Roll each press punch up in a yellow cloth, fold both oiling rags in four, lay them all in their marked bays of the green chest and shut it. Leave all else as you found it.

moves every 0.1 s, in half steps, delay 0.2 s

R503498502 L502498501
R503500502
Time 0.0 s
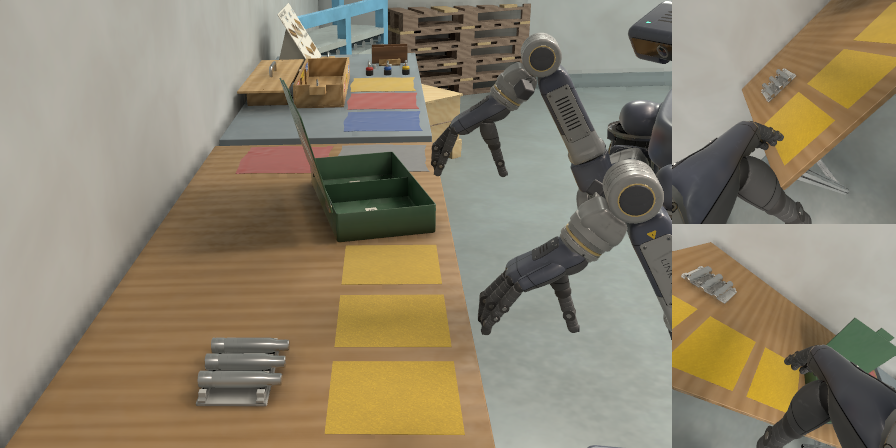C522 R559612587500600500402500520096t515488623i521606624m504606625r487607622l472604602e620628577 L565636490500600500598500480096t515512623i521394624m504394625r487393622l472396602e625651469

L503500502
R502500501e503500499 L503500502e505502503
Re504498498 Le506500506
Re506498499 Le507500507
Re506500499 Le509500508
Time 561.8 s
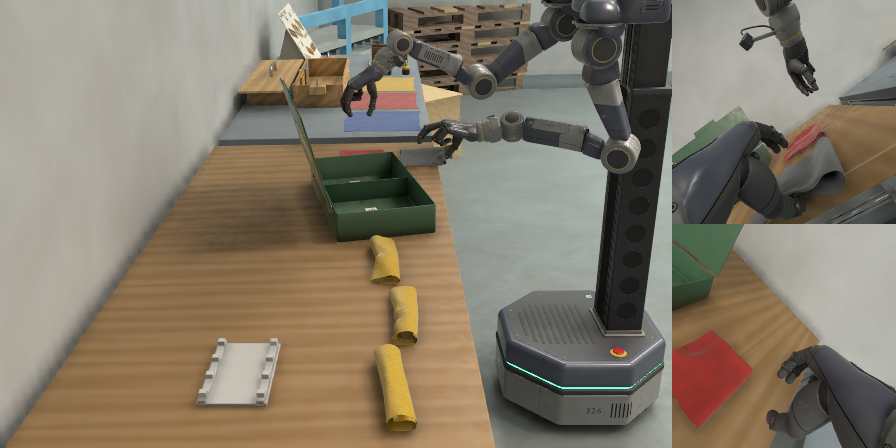C522 R514643822491600498402491480045t515517624i524576625m506577625r490540566l478539559e609630851 L565664790429571504570571496070t515496624i524411626m506411626r490460566l478461559e688659749

L513506499t500495500i500502500m500505500e514494507
L513506499t500496500i500503500m500505500
L512506501t500496500m500505500
L512506501t500496500i500503500m500506500
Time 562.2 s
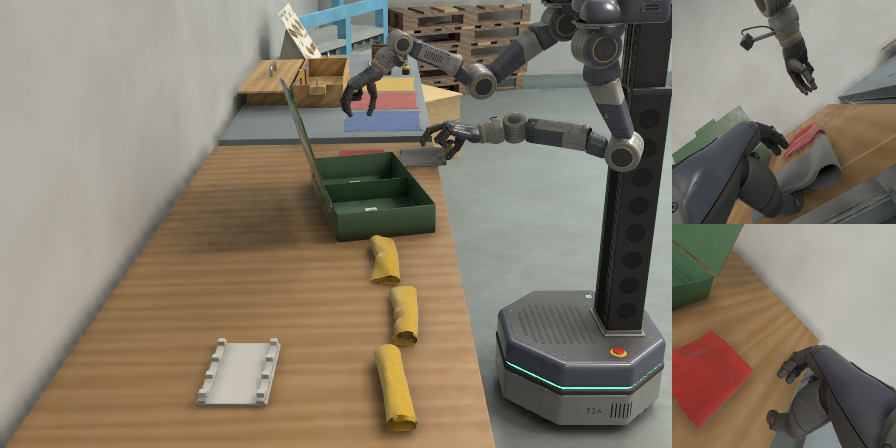C522 R514643822491600498402491480045t515517624i524576625m506577625r490540566l478539559e609630851 L567666790429571504571571496060t515490624i524413626m506417626r490460566l478461559e692658750

L514506500t500496500i500503500m500506500
L514506500t500496500i500503500m500506500
L513504499t500496500i500503500m500506500
L512506501t500496500i500504500m500506500
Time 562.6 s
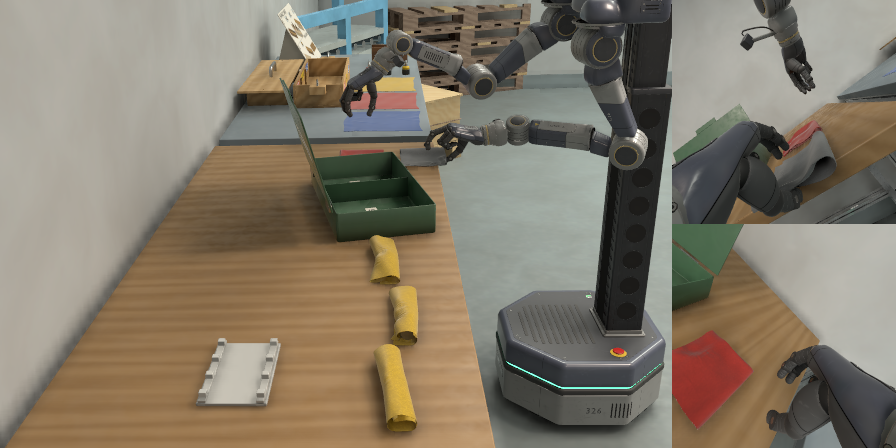C522 R514643822491600498402491480045t515517624i524576625m506577625r490540566l478539559e609630851 L570667790429571504570571496049t515485624i524417626m506424626r490460566l478461559e695657751

L512506501t500496500i500505500m500506500
Lt500496500i500506500m500506500
Lt500496500i500506500m500506500
Lt500496500i500507500m500506500
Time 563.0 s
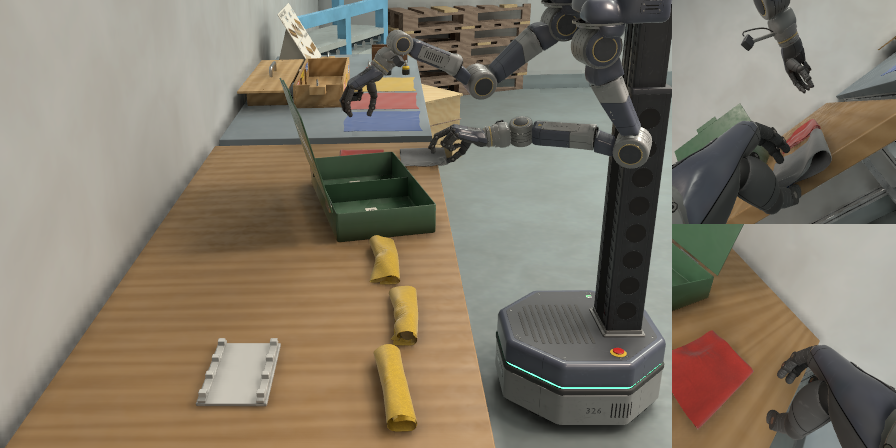C522 R514643822491600498402491480045t515517624i524576625m506577625r490540566l478539559e609630851 L572668790429571504571571496038t515480624i524422626m506432626r490460566l478461559e697656751

Lt500496500i500507500m500506500
Lt500496500i500507500m500506500
Lt500495500i500507500m500506500
Lt499495500i500507500m500506500
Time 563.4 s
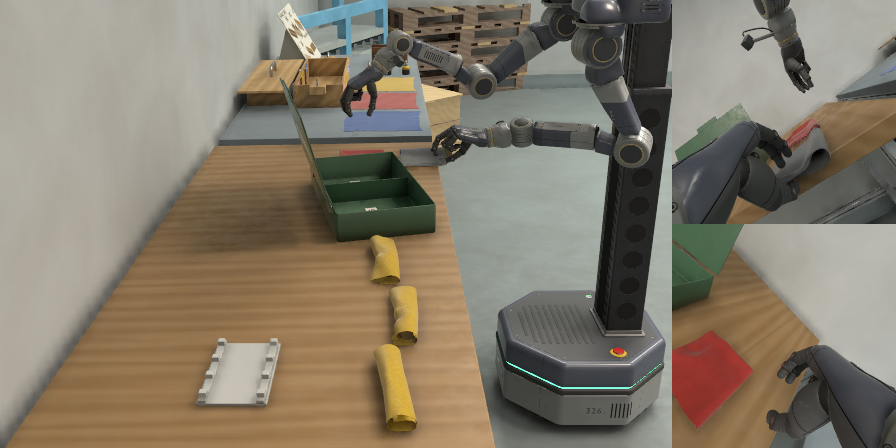C522 R514643822491600498402491480045t515517624i524576625m506577625r490540566l478539559e609630851 L572668790429571504571571496025t516475625i524431626m506440626r490460566l478461559e697656751

Lt499495500i500507500m500506500
Lt500495500i500507499m500506499
Lt500495500i500507499m500506499
Lt500494500i500507500m500505500
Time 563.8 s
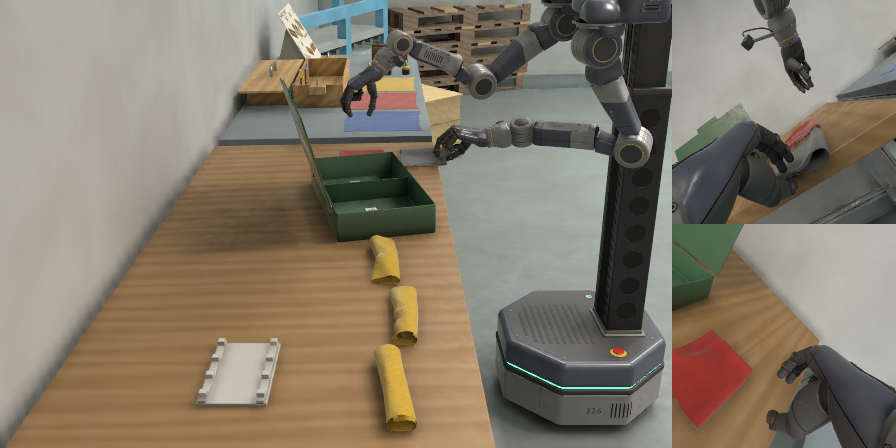C522 R514643822491600498402491480045t515517624i524576625m506577625r490540566l478539559e609630851 L572668790429571504571571496011t515470625i524440626m506447626r490460566l478461559e697656751

Lt500494500i500505500m500504500
Lt500493499i500506499
Lt500492499i500506499
Lt500496499i500505499
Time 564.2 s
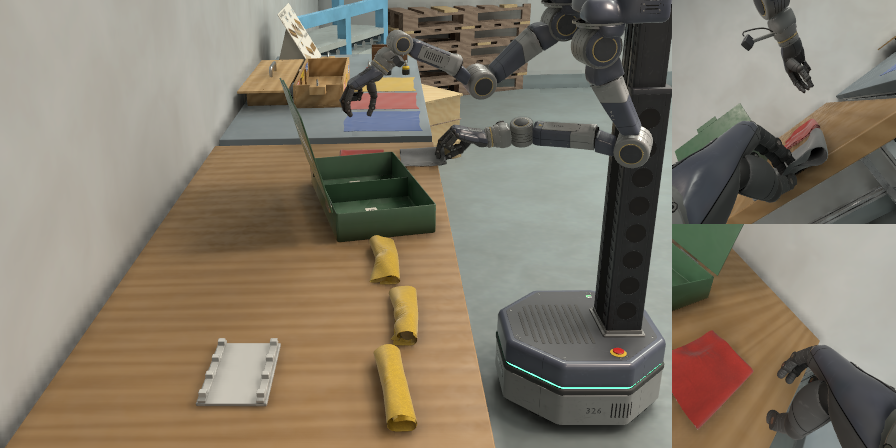C522 R514643822491600498402491480045t515517624i524576625m506577625r490540566l478539559e609630851 L572668790429571504570571496002t515466625i524447626m507451627r490460566l478461559e697656751

Lt501486496i498505498m499508496r500500499
Lt503472489i496510495m498514492r500500497l501500498
L503500499t505462481i494515492m497519488
Lt505462481i495516492m497519488r500500497l501499497
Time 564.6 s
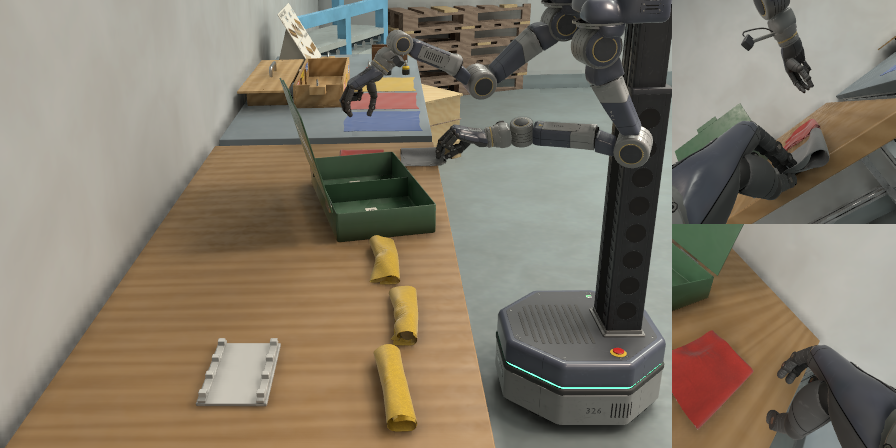C522 R514643822491600498402491480045t515517624i524576625m506577625r490540566l478539559e609630851 L572668790429571504570571496000t515465625i524450625m507451627r490460566l478461559e697656751

Lt505463482r500500497
Li493514493r500500497l500500498
Li495515493r500500497l500500498
Lr500500497l500500498
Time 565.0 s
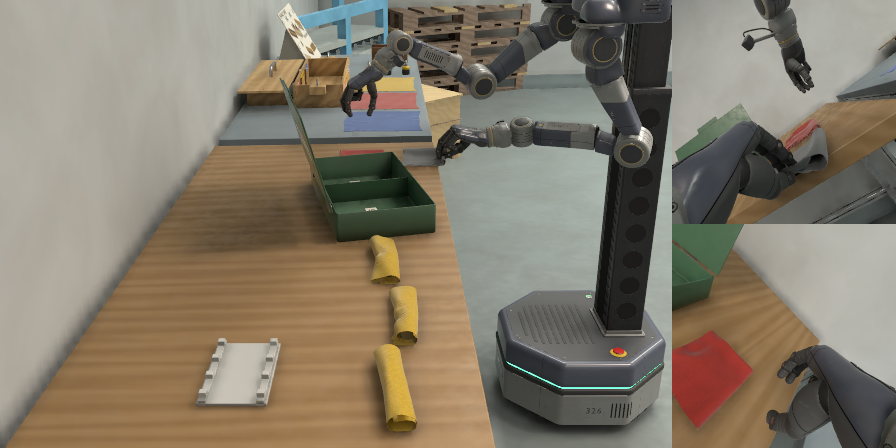C522 R514643822491600498402491480045t515517624i524576625m506577625r490540566l478539559e609630851 L572668790429570504570571496000t514463625i524451625m506451627r490460562l479460556e697656751

Ll500499498
Lr500499498l500499498
Ll500499498
Lr500499498
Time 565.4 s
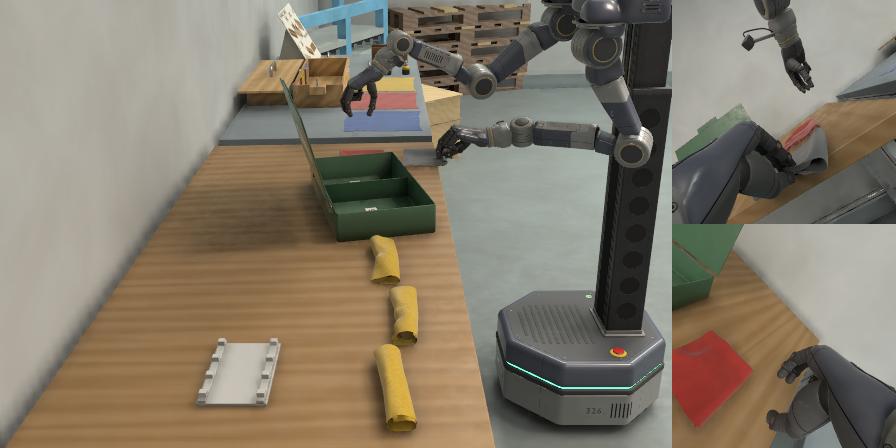C522 R514643822491600498402491480045t515517624i524576625m506577625r490540566l478539559e609630851 L572668790429571504570571496000t514462625i523451625m506451627r490459558l478459552e697656751

Lr499499499l500499499
hold
Lr500498499
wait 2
L500496500
L500490500501500498500
L500484500499500497500
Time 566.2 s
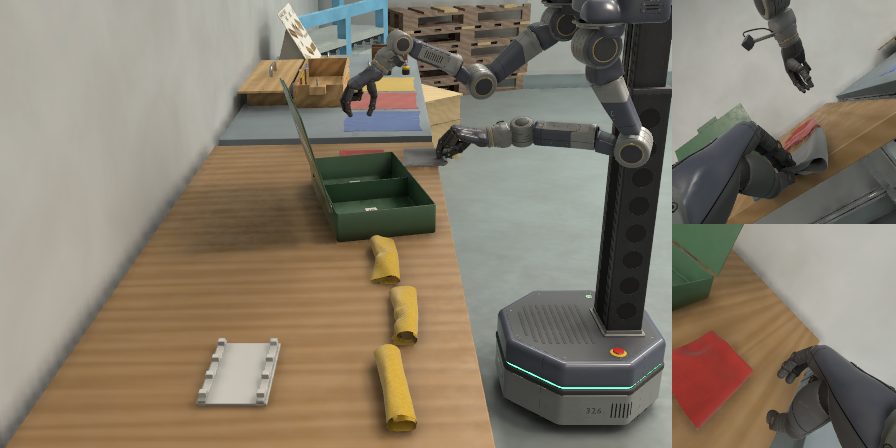C522 R514643822491600498402491480045t515517624i524576625m506577625r490540566l478539559e609630851 L572668790429571504570571496000t514462625i523451625m506451627r490457556l478458551e697656751

L500480500499500497500
L500472500501500496500
L500468500501500496500
L496466499499498494500
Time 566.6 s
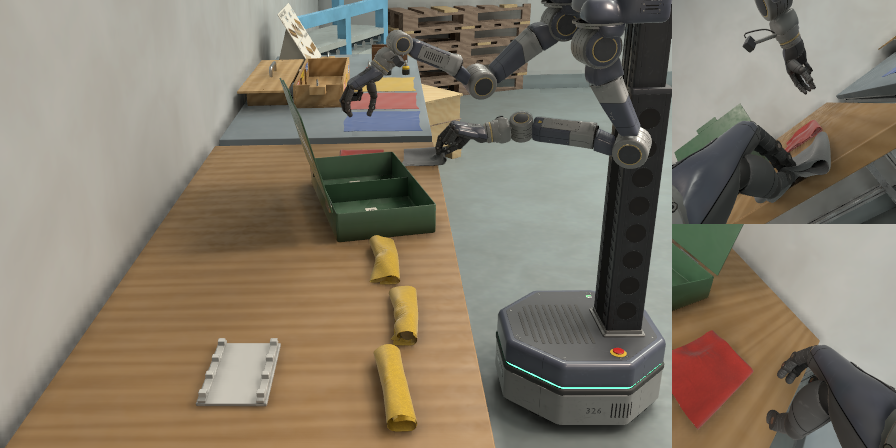C522 R514643822491600498402491480045t515517624i524576625m506577625r490540566l478539559e609630851 L571663789432573504573568496000t514462625i523451625m506451627r490457556l478458551e695656750

L493466500499498494500
L493466500500500493500
L491466499500500493500
L488468499500498493500
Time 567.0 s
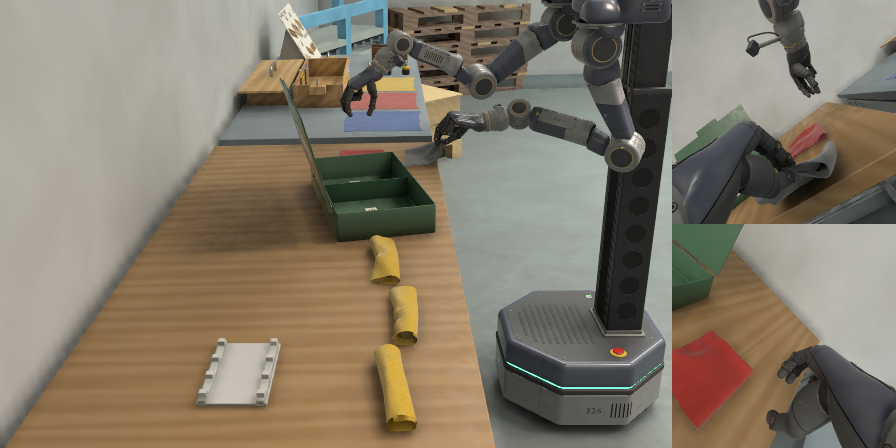C522 R514643822491600498402491480045t515517624i524576625m506577625r490540566l478539559e609630851 L570657789435576503576565496000t514462625i523451625m506451627r490457556l478458551e689659749

L488468499500498493500
L488466499500498493500
L488468499500498493500
L488470499499498494500
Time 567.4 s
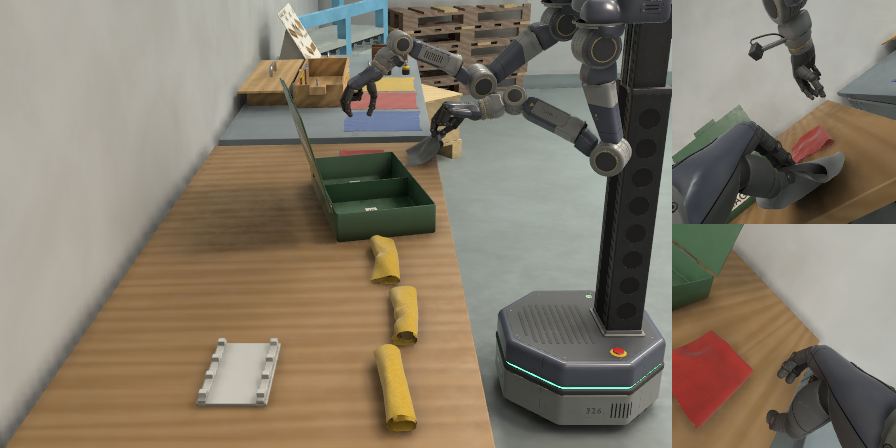C522 R514643822491600498402491480045t515517624i524576625m506577625r490540566l478539559e609630851 L567650789439579503579561497000t514462625i523451625m506451627r490457556l478458551e678661748

L488470499499500494500i496516492
L490472501500500493500
L491474499499498494500
L494478498501498496500
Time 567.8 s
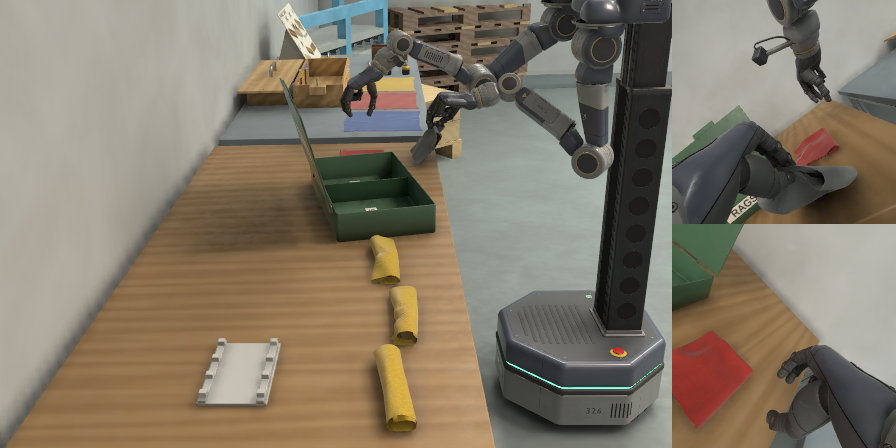C522 R514643822491600498402491480045t515517624i524576625m506577625r490540566l478539559e609630851 L564644789443582502582557497000t514462625i523451625m506451627r490457556l478458551e666662747

L496482499501500496500
hold
L500496500
hold
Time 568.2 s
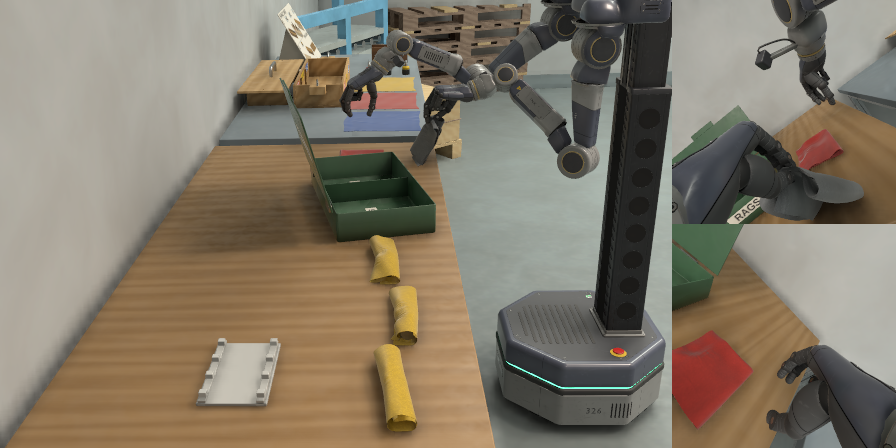C522 R514643822491600498402491480045t515517624i524576625m506577625r490540566l478539559e609630851 L563641789446584502584554498000t514462625i523451625m506451627r490457556l478458551e659662747

hold
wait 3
L502484494500498500500
L499468487499496497500
L497458483499496494500
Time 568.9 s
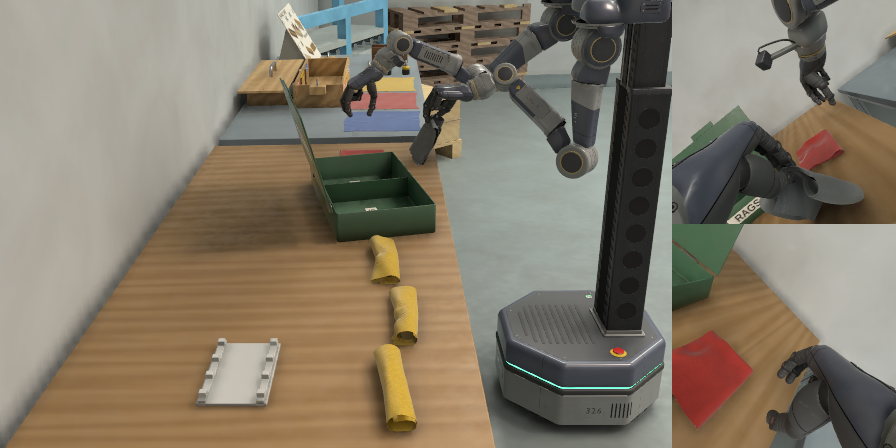C522 R514643822491600498402491480045t515517624i524576625m506577625r490540566l478539559e609630851 L563640789446584501584554498000t514462625i523451625m506451627r490457556l478458551e657662747

L496452478500496493500
L496446473500496493500
L497444469500496493500
L498450460500496493500e432474490
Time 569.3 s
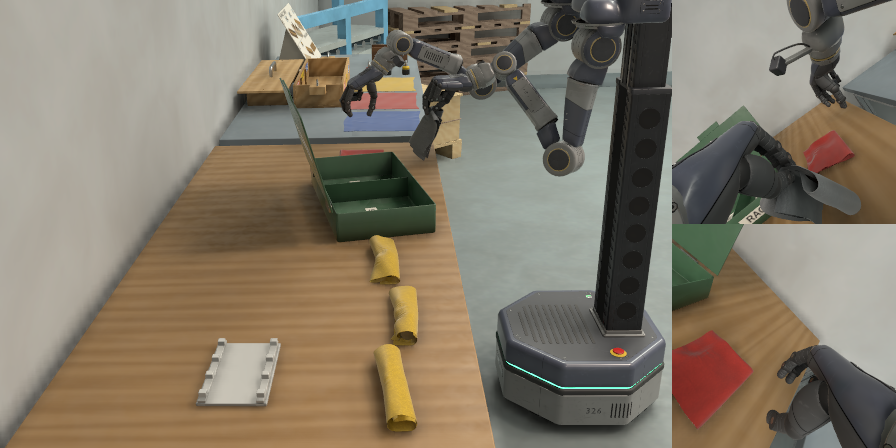C522 R514643822491600498402491480045t515517624i524576625m506577625r490540566l478539559e609630851 L562631784449586500586551501000t514462625i523450625m506451627r490457556l478458551e643659747

L500456454499496494500
L500466447501494496500
L500474442501494496500
L501480441499494497500
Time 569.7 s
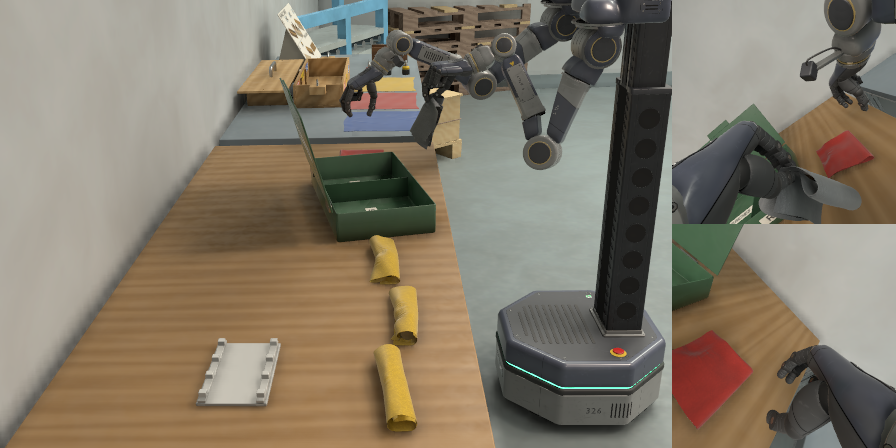C522 R514643822491600498402491480045t515517624i524576625m506577625r490540566l478539559e609630851 L561621775453588498588547503000t514462625i523451625m506451627r490457556l478458551e632654745

L501486441499494497500
L501488438499494497500
L501486438499494497500
L501488438501494498500
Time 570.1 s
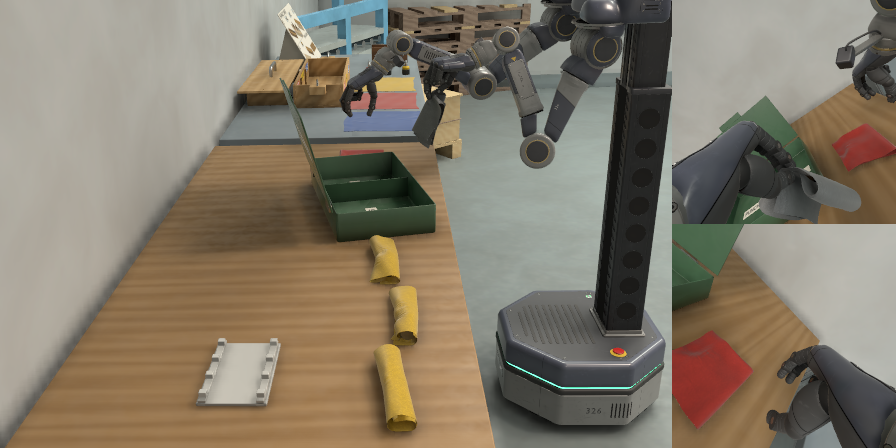C522 R514643822491600498402491480045t515517624i524576625m506577625r490540566l478539559e609630851 L561617762456590496589544508000t514462625i523451625m506451627r490457556l478458551e630653741

L502488439501494498500
L503488442499494497500
L501488445
L501490452499496497500
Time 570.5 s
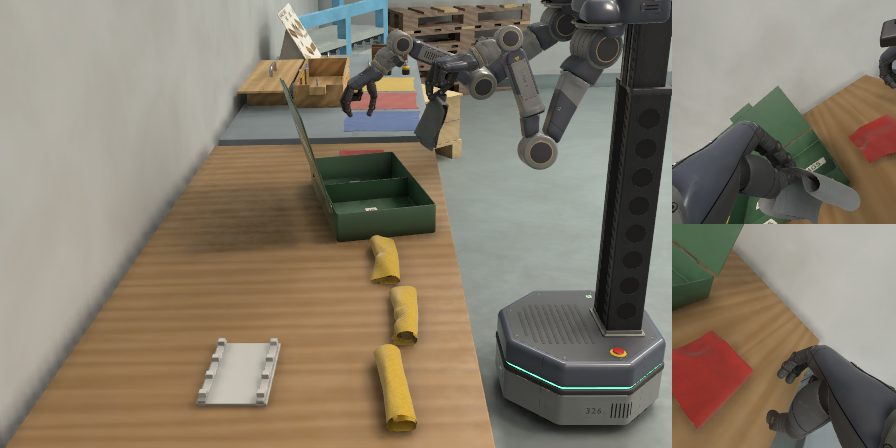C522 R514643822491600498402491480045t515517624i524576625m506577625r490540566l478539559e609630851 L561615748458590495590543511000t514462625i523451625m506451627r490457556l478458551e628651737

L502490458
L502492465500496500500
L502492472500496500500
L502494479
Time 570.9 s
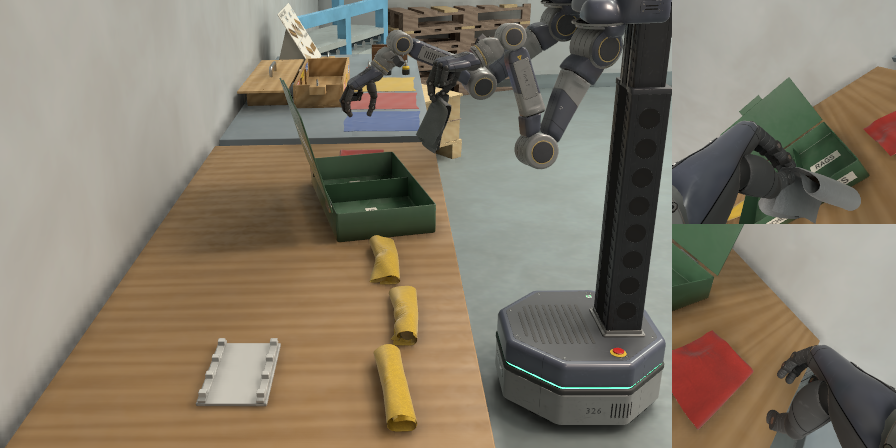C522 R514643822491600498402491480045t515517624i524576625m506577625r490540566l478539559e609630851 L561613737459591494590541514000t514462625i523450625m506451627r490457556l478458551e627650734

L502496487
L502498494
L503498499
hold
